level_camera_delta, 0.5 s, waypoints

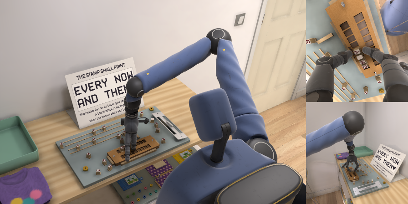R -41 1245 1326, -2 100 1, 7 2 -100, 78, tips 0 -25 177, 15 24 178, -15 126 155. Base. Camera 1310, 4 60 80, 100 -6 0

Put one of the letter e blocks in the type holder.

R500486500500500500496t500504500i500500500m500500500 B500500500
